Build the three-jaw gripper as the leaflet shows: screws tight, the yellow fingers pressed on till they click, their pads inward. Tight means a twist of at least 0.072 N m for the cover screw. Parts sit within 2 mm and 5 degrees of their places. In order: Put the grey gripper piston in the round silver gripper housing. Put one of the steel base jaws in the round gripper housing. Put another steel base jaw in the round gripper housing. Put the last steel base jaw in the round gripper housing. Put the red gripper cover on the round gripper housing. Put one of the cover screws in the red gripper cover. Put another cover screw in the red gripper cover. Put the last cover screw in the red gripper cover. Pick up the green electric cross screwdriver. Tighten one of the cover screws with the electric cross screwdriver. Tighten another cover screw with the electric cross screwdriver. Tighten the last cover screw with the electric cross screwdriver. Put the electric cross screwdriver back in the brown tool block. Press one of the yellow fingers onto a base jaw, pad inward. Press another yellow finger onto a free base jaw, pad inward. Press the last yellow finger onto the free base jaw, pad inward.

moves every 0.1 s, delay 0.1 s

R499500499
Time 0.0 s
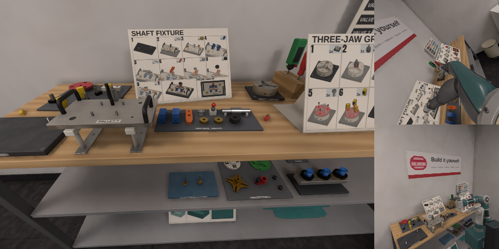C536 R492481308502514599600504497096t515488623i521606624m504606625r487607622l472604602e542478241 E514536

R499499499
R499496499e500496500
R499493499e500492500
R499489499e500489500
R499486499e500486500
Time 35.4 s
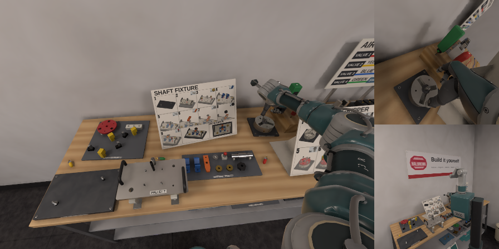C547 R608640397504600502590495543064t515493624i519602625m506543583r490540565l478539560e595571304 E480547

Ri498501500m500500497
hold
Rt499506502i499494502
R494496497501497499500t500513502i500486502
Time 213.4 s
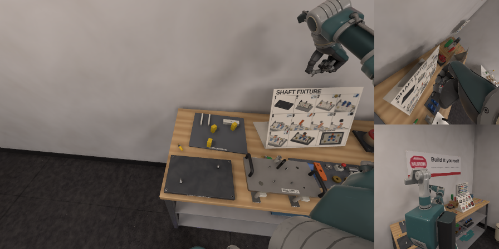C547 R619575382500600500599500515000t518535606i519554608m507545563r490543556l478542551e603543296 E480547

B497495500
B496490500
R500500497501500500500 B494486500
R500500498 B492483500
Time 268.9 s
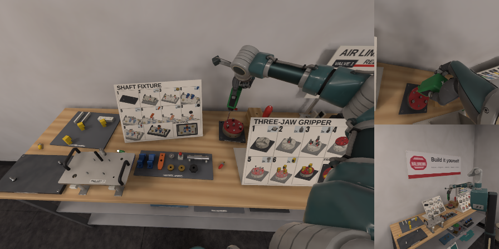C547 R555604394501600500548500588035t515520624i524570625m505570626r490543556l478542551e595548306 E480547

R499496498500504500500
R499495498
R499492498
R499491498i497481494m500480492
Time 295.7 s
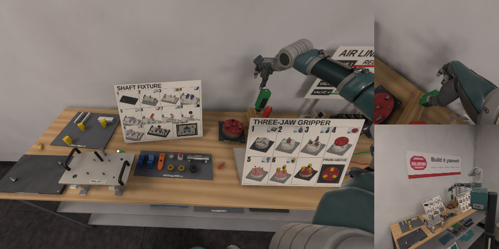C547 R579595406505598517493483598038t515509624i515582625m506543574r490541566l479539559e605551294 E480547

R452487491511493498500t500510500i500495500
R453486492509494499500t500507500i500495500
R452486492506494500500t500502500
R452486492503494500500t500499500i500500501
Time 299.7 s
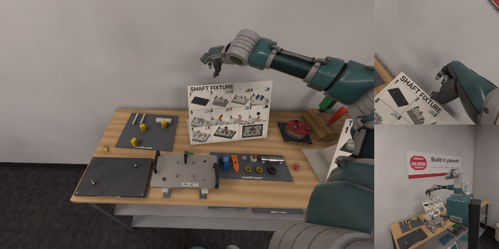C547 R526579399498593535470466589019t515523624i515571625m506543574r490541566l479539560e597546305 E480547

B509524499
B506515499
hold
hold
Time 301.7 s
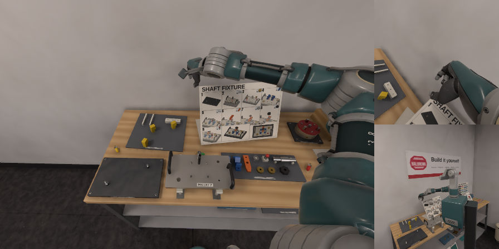C547 R503591396493594534461466586019t515523624i515571625m506543574r490541566l479539560e586548313 E480547

R458527493498494500500
R461531494496495499500
R464535494493496498500e468506516
R465537494492496497500
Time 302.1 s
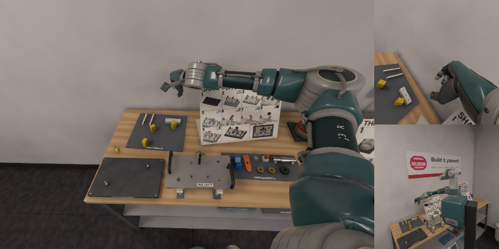C547 R485602393491595530454469583019t515523624i515571625m506543574r490541566l479539560e575552321 E480547

R466536495492496496500
R467538495492496496500
R466538495492496497500
R466538495492496497500
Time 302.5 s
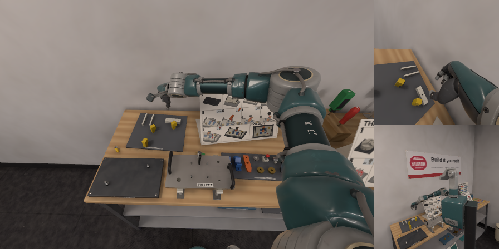C547 R469621391495599516447483583019t515523624i515571625m506543574r490541566l479539560e556557328 E480547

R467537495492496497500e457513507
R469536495492496497500e458514504
R473533496493497497500
R480528496495498498500
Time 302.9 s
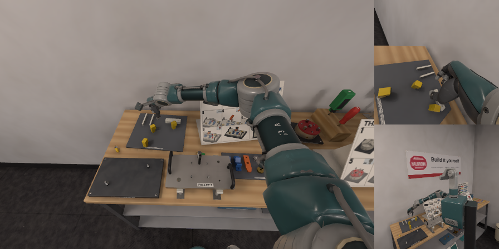C547 R458635389498600505443495582019t515523624i515571625m506543574r490541566l479539560e543562330 E480547

R488523497498499499500
R496518498
R499514498
R500508498500500500500
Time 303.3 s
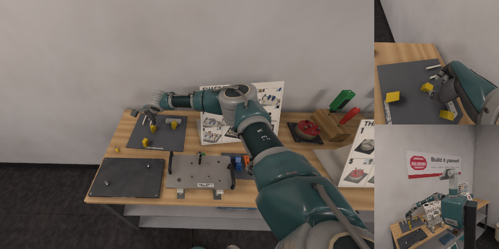C547 R452646388500600500441500581019t515523624i515571625m506543574r490541566l479539560e535568329 E480547

hold
hold
hold
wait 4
R500505499500499500500
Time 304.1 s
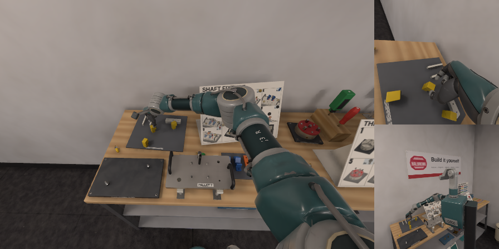C547 R452648388500600500441500581019t515523624i515571625m506543574r490541566l479539560e534570329 E480547

R500510499500498500500
R500513498
R499511498501498500500
R499509498
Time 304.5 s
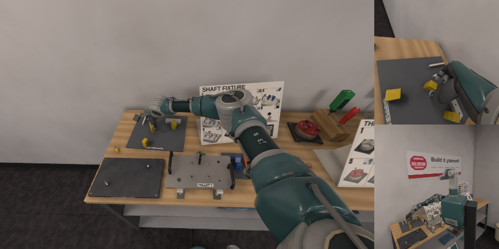C547 R452653388500600500439500579019t515523624i515571625m506543574r490541566l479539560e533572328 E480547

R500507498
R500504499500499500500
R499503498
R499501498
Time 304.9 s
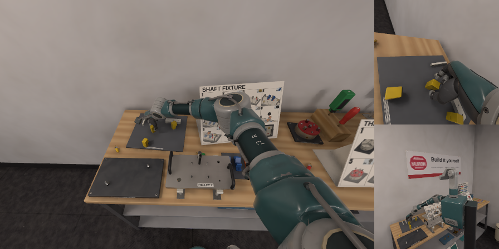C547 R452655388500600500438500578019t515523624i515571625m506543574r490541566l479539560e533574328 E480547

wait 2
Rt500504500i500496500
hold
Rt500504500
Rt500504500i500496500
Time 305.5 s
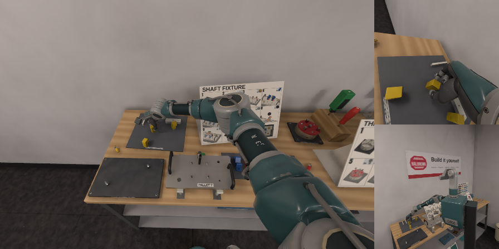C547 R452656388500600500438500578016t515525624i515568625m506543574r490541566l479539560e532575328 E480547

Ri500496500
Rt500503500i500496500
Rt500503500i500496500
Rt500503500i500496500
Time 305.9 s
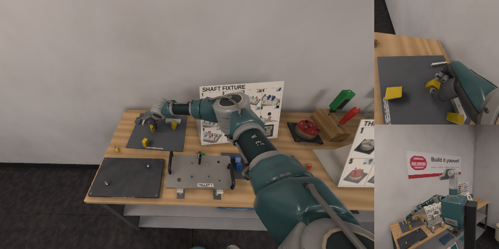C547 R452656388500600500438500578009t515530624i515564625m506543574r490541566l479539560e532575328 E480547

Rt500503500i500498500
Ri500497499
Rt501509497i502489496m500500498r500500498l500500498
Rt502516495i503482494m500500497r500500497l501500497
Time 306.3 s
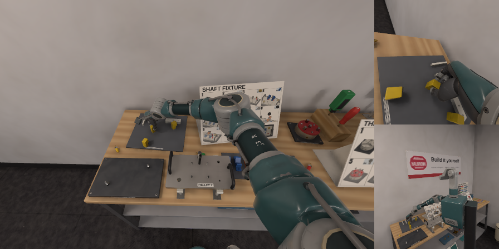C547 R452656388500600500438500578007t515530624i515563625m506543574r490541566l479539560e532575328 E480547

Rt502519493i503481493
R500497498m500500497r500500497l501501497
R500494498t502519494m500500497r500500497
R499491498m500500497l500500498
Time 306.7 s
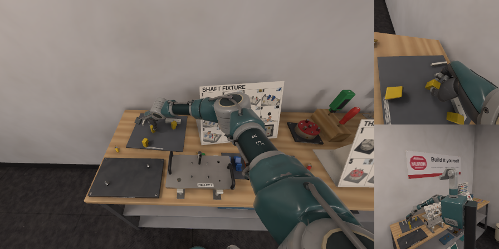C547 R453655388500600500438500578005t515532624i516561625m506543570r490541561l479540556e533574328 E480547

R499488498m500500497r500500497l500500498
R499484498e502490502
R499482499m500500497r500501497l500501498e502488502
R500482498
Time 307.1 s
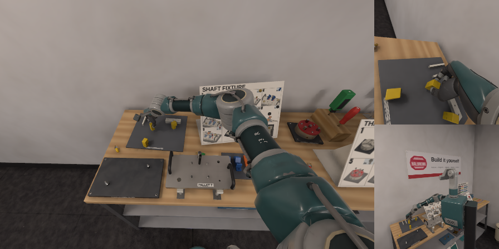C547 R452650388500600500438500578006t515532624i516561625m507544567r490540559l479540554e534571328 E480547

R500483498m500500497l500501498
R499486498m500500497r499501498l500501498
R499491498
hold
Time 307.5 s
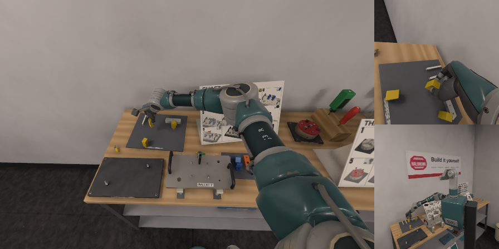C547 R452644388500600500438500578006t515532624i516561625m507544564r490542557l478541552e535567329 E480547

Rm500501499r500501499
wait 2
R500490498
R500481498
R501471498
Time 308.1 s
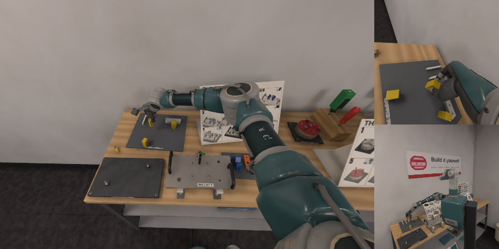C547 R452642388501600500438500578006t515532624i516561625m507545563r490543555l478542551e536566329 E480547

R505468498501500500500
R516462499505500502500e523478501
R528460499508500502500
R536460498509499503500
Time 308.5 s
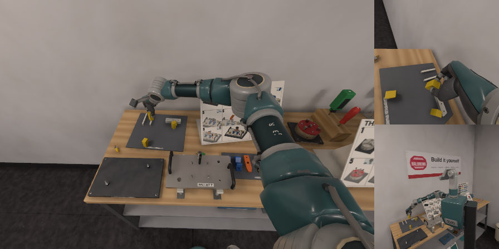C547 R456629388499600503438497578006t515532624i516561625m507545563r490543555l478542551e543559330 E480547

R538464497509499503500
R538464499510499504500
R538464499510500503500
R538464499510500503500e542489483
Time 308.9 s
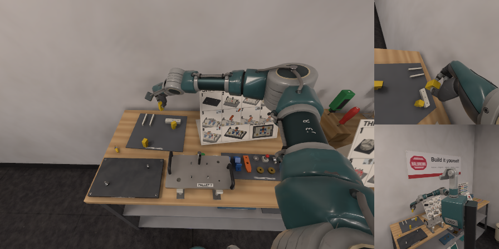C547 R471614389494598517438483576006t515532624i516561625m507545563r490543555l478542551e562553326 E480547

R538464498509500502500
R538464499506500501500
R538464499504500500500
R537464500503500499500
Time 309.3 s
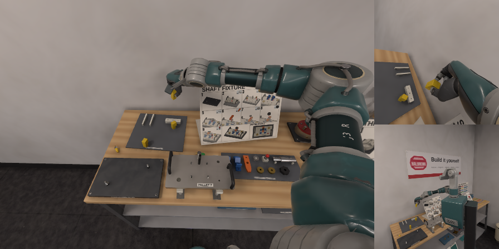C547 R489596390491595530438471573006t515532624i516561625m507545563r490543555l478542551e583547316 E480547

R537464500502500498500
R537463500501501498500
R537463500501501498500e520490481
R535466500501501498500
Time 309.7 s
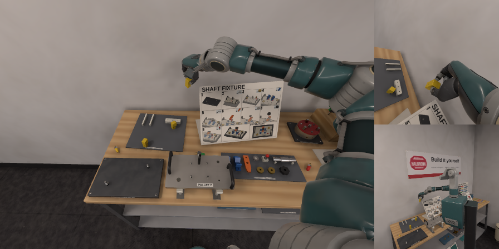C547 R505581391493594533438470573006t515532624i516561625m507545563r490543555l478542551e592543308 E480547

R531470500501501498500
R524476499501501498500
R517482499
R509490499
